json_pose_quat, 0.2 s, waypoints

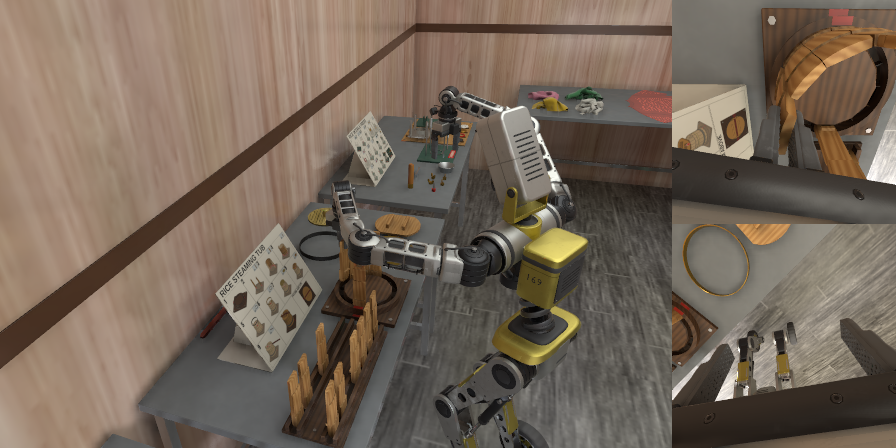R 516 -232 402, 0 0 -100, 0 -100 0, 110. L 544 256 189, 0 0 -100, -95 -30 0, 10. Base. Camera -597 1200 1117, 68 -54 -50, -64 -77 -4
{"right": {"position": [0.516, -0.232, 0.402], "rotation": [0.000, -1.000, 0.000, 0.000], "gripper": 0.110}, "left": {"position": [0.544, 0.256, 0.189], "rotation": [0.000, -0.807, 0.591, 0.003], "gripper": 0.010}, "base": [0.000, 0.000, 0.000]}

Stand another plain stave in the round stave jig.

{"left": {"position": [0.544, 0.256, 0.188], "rotation": [0.000, -0.806, 0.592, 0.003], "gripper": 0.000}}
